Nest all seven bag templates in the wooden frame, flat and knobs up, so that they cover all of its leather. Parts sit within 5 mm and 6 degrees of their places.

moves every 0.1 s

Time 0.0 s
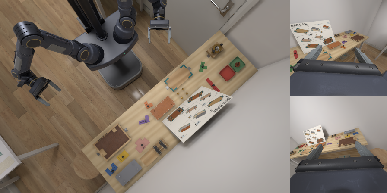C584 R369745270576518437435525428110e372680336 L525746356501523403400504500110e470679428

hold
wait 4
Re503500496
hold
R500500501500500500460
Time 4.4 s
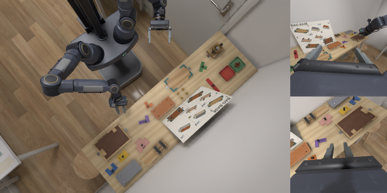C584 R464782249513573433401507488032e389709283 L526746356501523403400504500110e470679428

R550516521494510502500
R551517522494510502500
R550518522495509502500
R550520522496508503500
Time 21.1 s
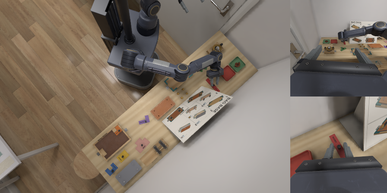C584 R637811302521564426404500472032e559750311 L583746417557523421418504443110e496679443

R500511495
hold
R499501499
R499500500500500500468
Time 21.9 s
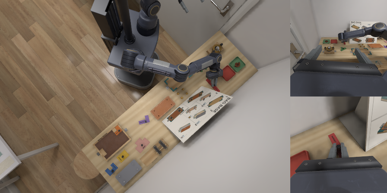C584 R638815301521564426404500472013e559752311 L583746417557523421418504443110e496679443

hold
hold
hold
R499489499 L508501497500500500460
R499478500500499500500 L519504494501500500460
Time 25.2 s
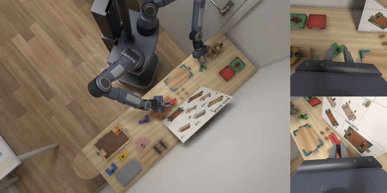C584 R547793265576564507509500400013e446703282 L615805343545566439419500441032e584719441

R500499501
hold
hold
L499498502
hold
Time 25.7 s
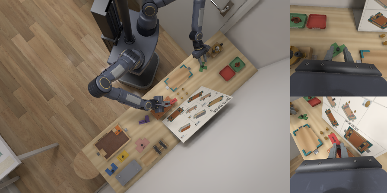C584 R547793265576564507509500400013e447703282 L615804343545566439419500441032e584719441

hold
L500501501
L502506498
L504513495
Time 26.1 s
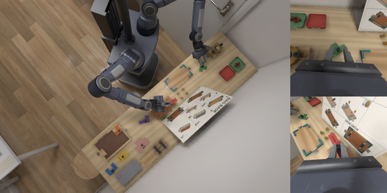C584 R547793265576564507509500400013e447703282 L616806342545566439419500441032e585720441

L505518493
L506520493
L504516495
L502511497
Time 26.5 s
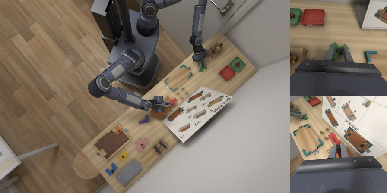C584 R547793265576564507509500400013e447703282 L618814339544566439419500441032e589728438

L501505499
hold
hold
L499499501500501500468
hold
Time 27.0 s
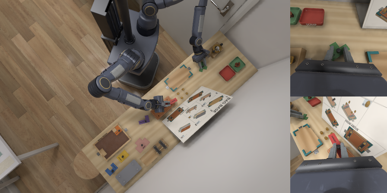C584 R547793265576564507509500400013e447703282 L618815339544566439419500441032e590730438

L499499501500500500500
hold
hold
hold
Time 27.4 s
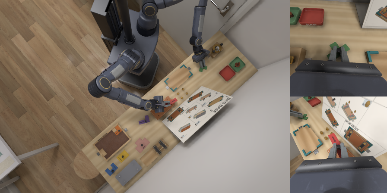C584 R547793265576564507509500400013e447703282 L618815339544566439419500441013e590730438

hold
hold
L500490501
L500479501
L499465503500499500500
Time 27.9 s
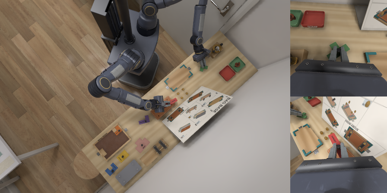C584 R547793265576564507509500400013e447703282 L618811339544566439419500441012e588725437

L499452505500497500500
L500446510500496500500
L500444517500496500500e454444501
L501448528500495500500e450449507
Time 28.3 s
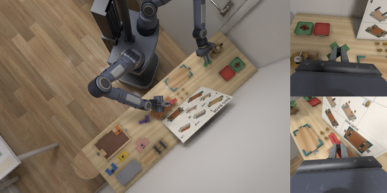C584 R547793265576564507509500400013e447704282 L618789343547566442422500437012e572703438

L502454538500495500500e449457513
L502466548500494500500e454469521
L502479554500494500500e463482528
L504490560500494500500
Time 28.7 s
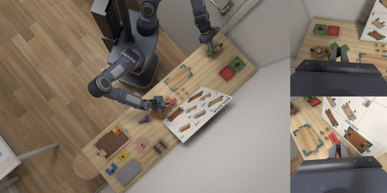C584 R547793265576564507509500400013e447704282 L619774360552566445427500431012e552689447

L503498560500495500500
L502501553500496500500
L502501543500497500500
L502501540500497500500
